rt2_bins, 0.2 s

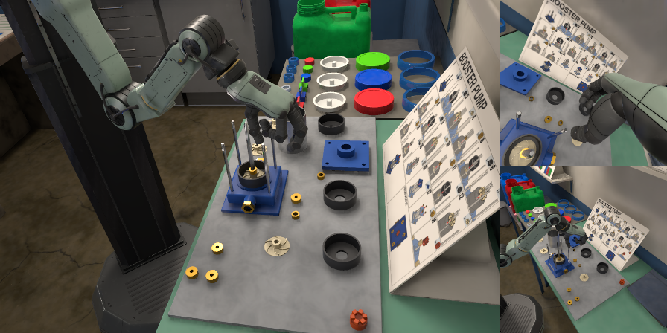R 525 301 1031, -1 0 -100, 78 63 -1, 56, tips 19 18 149, 31 93 150, 8 93 150, -13 48 79. Base. Camera 1186 -53 1548, -73 31 -61, 48 87 -13

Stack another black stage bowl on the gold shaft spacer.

0 161 133 115 128 128 128 90 128 123 128 128 134 128 128 134 128 128 128 128 128 128 128
